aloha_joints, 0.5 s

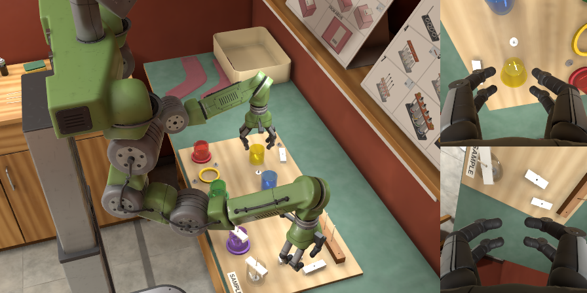R joints 22 -16 71 59 118 150 69, 459 -348 163, 0 -1 -100, 89 45 0, 33, tips 18 -25 131, 18 24 130, -18 24 130, -18 -24 130. L joints 2 0 51 53 132 132 115, 542 212 100, 0 0 -100, -96 26 0, 61, tips 18 38 147, 18 -38 147, -18 -39 146, -18 38 146. Torso joints 828. Base. Camera 13 -1109 1301, 21 73 -65, 96 -30 -2
[0.034, 0.005, 0.892, 0.931, 2.305, 2.298, 2.003, 0.48, 0.018, 0.038, 0.147, 0.018, -0.038, 0.147, -0.018, -0.039, 0.146, -0.018, 0.038, 0.146, 0.377, -0.284, 1.240, 1.030, 2.053, 2.623, 1.210, 0.26, 0.018, -0.025, 0.131, 0.018, 0.024, 0.130, -0.018, 0.024, 0.130, -0.018, -0.024, 0.130, 0.828, 0.000, 0.000, 0.000]

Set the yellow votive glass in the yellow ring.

[0.033, 0.038, 0.778, 0.936, 2.380, 2.177, 2.089, 0.38, 0.018, 0.029, 0.147, 0.018, -0.030, 0.147, -0.018, -0.031, 0.146, -0.018, 0.030, 0.146, 0.378, -0.284, 1.240, 1.030, 2.053, 2.623, 1.210, 0.26, 0.018, -0.025, 0.131, 0.018, 0.024, 0.130, -0.018, 0.024, 0.130, -0.018, -0.025, 0.130, 0.829, 0.000, 0.000, 0.000]
